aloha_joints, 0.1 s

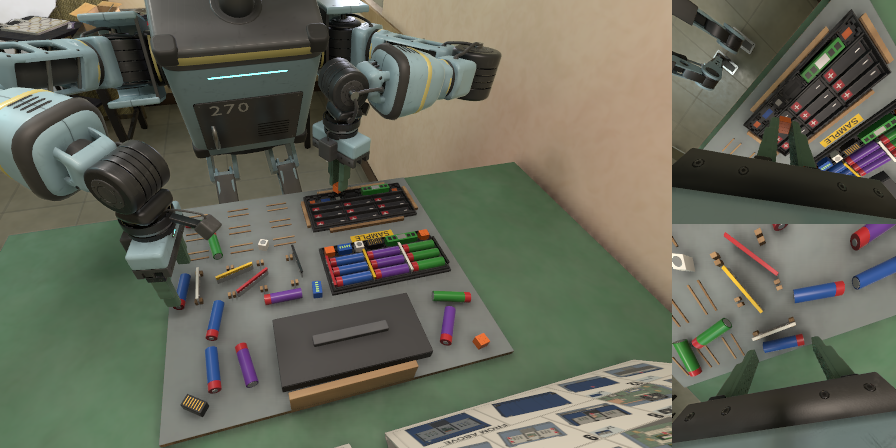R joints 142 35 -114 93 -74 78 -25, 555 -199 59, 0 0 -100, 98 -22 0, 75. L joints 124 38 -84 123 96 -95 22, 410 131 75, 1 -1 -100, 89 45 0, 15. Torso joints 343. Base. Camera 970 -78 546, -66 24 -71, 32 95 3
[2.165, 0.668, -1.463, 2.151, 1.670, -1.655, 0.387, 0.14, 2.475, 0.616, -1.986, 1.624, -1.285, 1.359, -0.437, 0.68, 0.343, 0.000, 0.000, 0.000]

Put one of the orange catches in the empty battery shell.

[2.161, 0.895, -1.457, 2.227, 1.677, -1.668, -0.030, 0.12, 2.475, 0.616, -1.987, 1.624, -1.285, 1.359, -0.437, 0.68, 0.343, 0.000, 0.000, 0.000]
